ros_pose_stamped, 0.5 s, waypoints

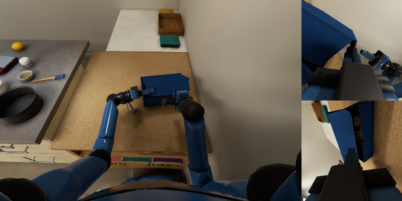R 525 -155 202, 81 7 -58, -58 -5 -82, 0. L 588 -36 170, 21 -97 9, -58 -5 81, 6. Base. Head -3 54. Camera 103 -4 752, 58 -3 -81, -5 -100 0
right_pose: {position: {x: 0.5253, y: -0.1546, z: 0.2017}, orientation: {x: -0.654, y: 0.601, z: -0.310, w: 0.339}}
right_gripper: {position: 0.0000}
left_pose: {position: {x: 0.5877, y: -0.0361, z: 0.1705}, orientation: {x: 0.662, y: -0.138, z: 0.296, w: 0.675}}
left_gripper: {position: 0.0063}
base: {forward: 0.0000, left: 0.0000, turn_left: 0.000}
head: {pan: -0.049, tilt: 0.950}

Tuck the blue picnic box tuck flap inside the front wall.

right_pose: {position: {x: 0.5276, y: -0.1537, z: 0.2014}, orientation: {x: -0.654, y: 0.602, z: -0.309, w: 0.339}}
left_pose: {position: {x: 0.5873, y: -0.0361, z: 0.1677}, orientation: {x: 0.657, y: -0.151, z: 0.308, w: 0.671}}
left_gripper: {position: 0.0003}
base: {forward: 0.0000, left: 0.0001, turn_left: 0.000}
